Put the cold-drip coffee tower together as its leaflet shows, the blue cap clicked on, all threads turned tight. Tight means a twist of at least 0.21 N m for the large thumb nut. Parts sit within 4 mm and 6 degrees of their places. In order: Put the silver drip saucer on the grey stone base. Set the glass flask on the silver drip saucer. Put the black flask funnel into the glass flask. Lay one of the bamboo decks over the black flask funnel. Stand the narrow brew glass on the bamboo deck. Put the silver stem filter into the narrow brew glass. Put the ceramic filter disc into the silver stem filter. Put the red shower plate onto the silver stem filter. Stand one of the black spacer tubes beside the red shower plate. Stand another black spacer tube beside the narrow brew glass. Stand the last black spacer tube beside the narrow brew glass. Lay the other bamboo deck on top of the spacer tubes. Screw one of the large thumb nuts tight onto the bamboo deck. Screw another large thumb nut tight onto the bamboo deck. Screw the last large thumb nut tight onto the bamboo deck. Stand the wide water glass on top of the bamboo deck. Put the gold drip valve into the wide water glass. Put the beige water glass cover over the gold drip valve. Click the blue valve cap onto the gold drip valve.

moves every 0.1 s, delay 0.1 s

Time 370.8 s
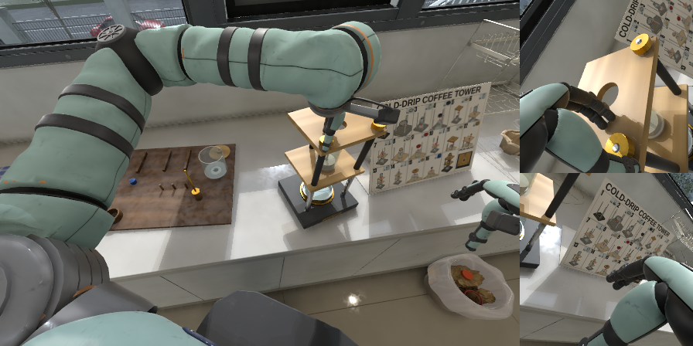C551 R589585287500600500539500592081t513490603i518589604m503590605e633545213 L537573330500600499462500407047t515494605i520435606m505435605e455533329 E522545

Lt495494500
Lt497493499
Lt498492499
Lt499491499
Lt500491499
L497498502t500490499
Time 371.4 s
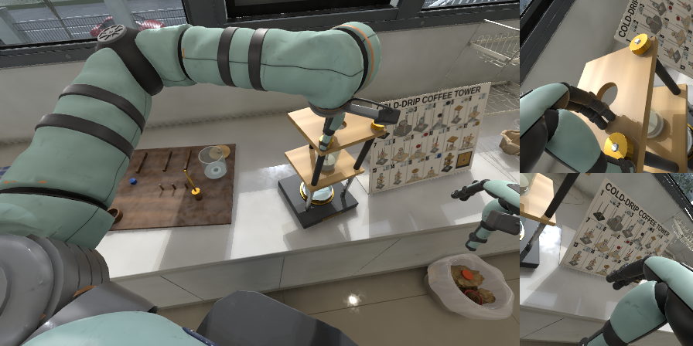C551 R589585287500600500539500592081t513490603i518589604m503590605e633545213 L537573330500600499462500407045t511492604i520435606m505435605e455533329 E522545

L494498505t501489499
L494499509t500488499
L496499511t501487499
L500498511t502486499
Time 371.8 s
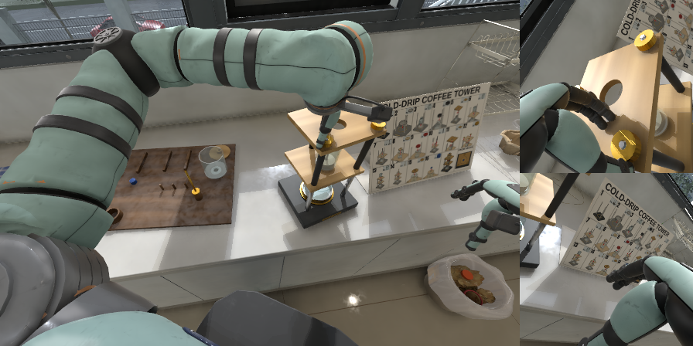C550 R589585287500600500539500592081t513490603i518589604m503590605e633545214 L535573333500600500462500407044t509492604i520435606m505435605e454533329 E522545

L504499510t505487499
L508499507
L510498503t507494500
L509498499t507499501m500499500
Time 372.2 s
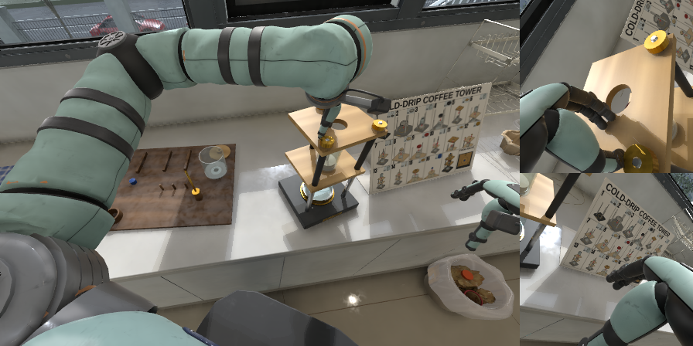C551 R589585287500600500539500592081t513490603i518589604m503590605e633545213 L537573336500600499462499407031t510478603i520435606m505435605e454534329 E522545

L508499496t505503501
L506499494t503505501
L503499492t501507501
L500499490t501509501
